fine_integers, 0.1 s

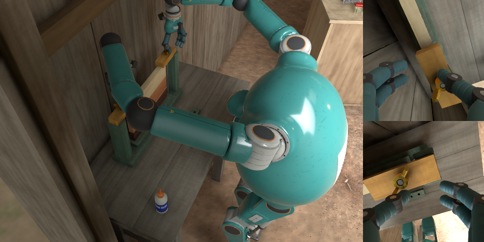R 520 -226 298, 1 -1 -100, -28 -96 1, 41, tips 0 -27 145, 12 31 147, -12 31 146. L 565 122 294, 0 0 -100, -89 46 0, 42, tips 0 28 145, 12 -31 147, -12 -31 146. Base. Camera -11 824 1162, 28 -60 -75, -91 -42 0
51960,-22626,29786,31015,-4474,119,4119,0,-2711,14452,1151,3104,14666,-1152,3133,14631,56526,12234,29353,16368,-26815,-23,4214,0,2850,14486,1151,-3072,14667,-1151,-3075,14618,0,0,0

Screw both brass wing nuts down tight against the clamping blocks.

53522,-21010,29786,31123,-3661,122,4577,0,-3121,14573,1151,3094,14672,-1151,3152,14629,55635,14135,29353,16833,-26525,-23,4503,0,3073,14526,1151,-3082,14661,-1151,-3148,14605,6,16,7
